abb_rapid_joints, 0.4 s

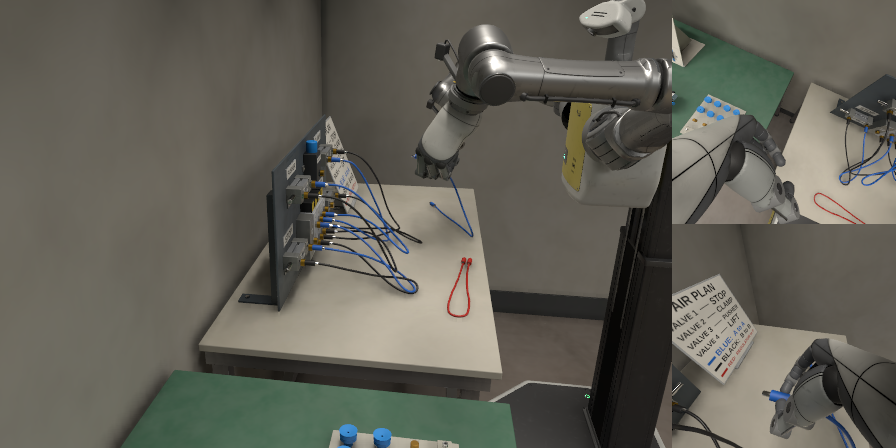R joints 82 75 -81 130 -120 100 -1, 522 -309 248, 54 12 -83, -4 -98 -17, 0, tips 18 39 121, 19 61 123, 7 49 67, -11 47 60. L joints 45 116 -45 87 -47 81 -133, 459 503 463, -12 -74 -67, -60 -48 64, 12, tips 16 -31 122, 18 -71 124, 7 -47 80, -11 -43 71. Torso joints 743. Base. Camera 471 1555 759, 16 -91 -37, -99 -17 0
T_ROB_R: MoveAbsJ [81.7,74.5,-81.2,130.1,-120.3,100.0,-1.2], vmax, fine, tool0;
T_ROB_R: g_MoveTo 0.2;
T_ROB_R: Set_thumb [17.8,38.6,121.3];
T_ROB_R: Set_index [19.1,61.1,122.7];
T_ROB_R: Set_middle [7.1,48.9,67.4];
T_ROB_R: Set_ring [-10.9,46.6,60.4];
T_ROB_L: MoveAbsJ [45.0,116.4,-45.3,87.1,-46.6,80.5,-132.6], vmax, fine, tool0;
T_ROB_L: g_MoveTo 11.6;
T_ROB_L: Set_thumb [16.4,-30.8,122.2];
T_ROB_L: Set_index [17.7,-70.6,123.8];
T_ROB_L: Set_middle [6.6,-46.6,79.8];
T_ROB_L: Set_ring [-10.7,-43.4,71.2];
Set_torso [742.8];
Set_base [0.0,0.0,0.0];

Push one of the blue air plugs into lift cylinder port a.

T_ROB_R: MoveAbsJ [78.1,65.9,-80.7,116.1,-121.0,88.3,-3.6], vmax, fine, tool0;
T_ROB_R: g_MoveTo 0.0;
T_ROB_R: Set_thumb [19.8,64.6,108.3];
T_ROB_R: Set_index [25.0,36.5,106.7];
T_ROB_R: Set_middle [7.1,48.9,67.5];
T_ROB_R: Set_ring [-10.9,46.5,60.5];
T_ROB_L: MoveAbsJ [45.0,116.4,-45.3,87.0,-46.5,80.6,-132.6], vmax, fine, tool0;
T_ROB_L: g_MoveTo 11.8;
T_ROB_L: Set_thumb [16.7,-30.8,122.3];
T_ROB_L: Set_index [17.5,-70.2,123.7];
T_ROB_L: Set_middle [6.2,-47.1,79.4];
T_ROB_L: Set_ring [-10.7,-43.4,71.3];
Set_torso [741.9];
Set_base [0.1,0.0,0.0];
